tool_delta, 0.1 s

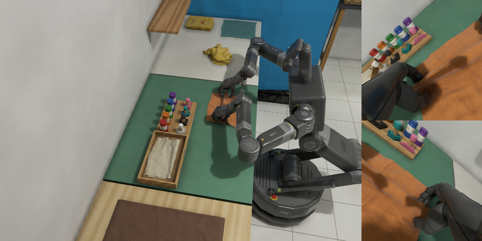R 272 1312 1521, -4 100 -4, -98 -3 22, 34, tips 15 24 124, 24 74 126, 6 73 125, -10 40 66, -21 39 59. L 217 1314 1312, -1 100 6, 95 2 -30, 19, tips 16 -33 122, 23 -66 124, 6 -67 123, -10 -40 63, -21 -39 57. Base. Camera 1327, -1 71 71, 100 1 0

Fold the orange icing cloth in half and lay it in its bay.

R500500500500500500510t500490501i500500500m500502501r500500501l500501500 L500500500500500500527t499518502i501489501m500490502r500500501l500500502 B500500500
